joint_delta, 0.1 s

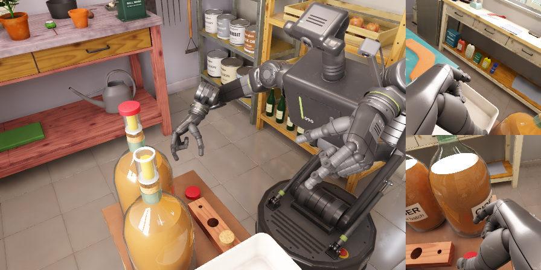R joints 39 53 -7 137 47 -72 85, 531 -208 153, 30 66 -69, 92 -40 1, 44, tips 15 6 124, 15 87 125, 7 43 74, -10 40 66, -22 39 60. L joints 129 59 -59 118 68 -92 119, 568 222 436, 58 -56 -59, -70 -72 0, 72, tips 15 12 123, 15 -105 124, 6 -44 74, -10 -41 67, -22 -39 60. Torso joints 70. Camera 957 443 800, -48 -64 -59, -78 62 -4

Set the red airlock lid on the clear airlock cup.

R385500520479460587457501t500500500i500500500m500500500r500500500l501500500 L500500500500499500500501t500500500i500500500m500500500r500500500l500500500
